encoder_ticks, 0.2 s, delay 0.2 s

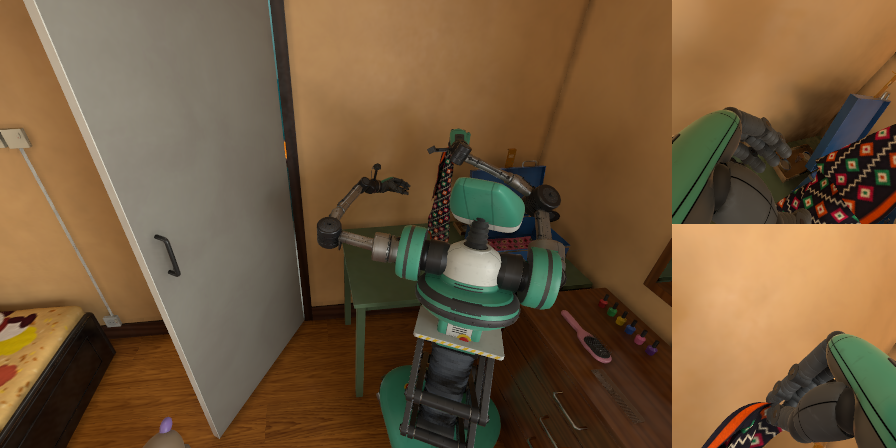R joints 131 0 -65 85 31 -92 66, 530 141 574, 76 9 -64, 64 8 77, 0, tips 15 39 125, 22 51 126, 4 49 126, -12 47 122, -28 49 109. L joints 78 100 -54 109 152 -42 21, 510 309 350, 11 -93 -34, -99 -12 0, 50, tips 15 -14 124, 21 -79 125, 4 -79 125, -13 -80 122, -27 -82 109. Torso joints 158. Base. Camera -916 87 1080, 78 32 -54, 36 -93 -3
3544,2047,1309,3019,2396,999,2793,0,15,39,125,22,51,126,4,49,126,-12,47,122,-28,49,109,2934,3189,1431,3284,3777,1574,2286,50,15,-14,124,21,-79,125,4,-79,125,-13,-80,122,-27,-82,109,158,0,0,2048

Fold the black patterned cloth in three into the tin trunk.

3544,2047,1309,3019,2396,999,2793,0,18,66,114,20,37,120,5,40,122,-12,47,122,-28,49,109,2934,3189,1431,3284,3778,1574,2285,50,15,-14,125,21,-79,126,4,-79,125,-13,-80,122,-27,-82,110,158,0,0,2048
